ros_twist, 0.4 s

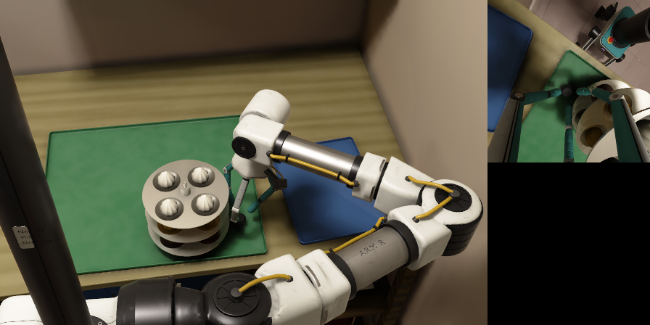R 468 -244 60, -2 17 -99, -10 98 17, 37, tips 0 -25 199, 22 12 200, -21 12 200. Base. Camera -328 -182 1164, 64 -6 -76, -8 -100 1

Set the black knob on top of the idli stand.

twist: {linear: {x: 0.001, y: 0.000, z: -0.010}, angular: {x: 0.00, y: 0.00, z: 0.00}}
gripper: {position: 0.037}
thumb: {thumb_x: 0.000, thumb_y: 0.000, thumb_z: 0.000}
index: {index_x: 0.000, index_y: 0.000, index_z: 0.000}
middle: {middle_x: 0.000, middle_y: 0.000, middle_z: 0.000}
cmd_vel: {linear: {x: 0.000, y: 0.000}, angular: {z: 0.000}}
